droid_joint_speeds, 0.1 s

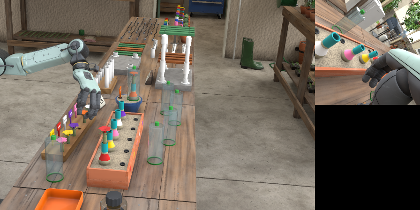R joints -14 17 92 -44 -90 35, 635 -18 144, -13 -34 -93, 81 -58 10, 46, tips 19 23 148, 31 88 150, 9 88 149, -13 48 79. Torso joints 743. Base. Camera 1270 -1466 817, -22 90 -37, 97 25 5

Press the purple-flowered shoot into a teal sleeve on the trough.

[-0.28, -0.32, 0.18, -0.16, -0.12, 0.32, 0.60, 0.000, 0.000, 0.000, 0.000, 0.000, 0.000, 0.000, 0.000, 0.000, 0.000, 0.000, 0.000, 0.000, 0.000, 0.000, 0.00]
